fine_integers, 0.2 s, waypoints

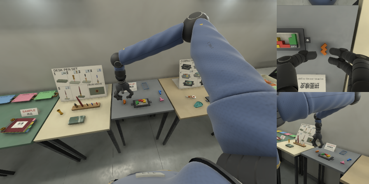R 714 -23 841, -1 -1 -100, 11 99 -1, 32, tips 0 -28 158, 15 27 160, -15 27 160. Camera 138 -21 1443, 71 -16 -68, -22 -98 0
71363,-2274,84146,-1730,-31319,125,3236,0,-2807,15846,1517,2696,16023,-1517,2663,16019

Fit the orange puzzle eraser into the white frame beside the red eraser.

71589,-1584,83614,-274,-31459,3,3256,0,-2895,15857,1517,2735,16029,-1517,2647,16041
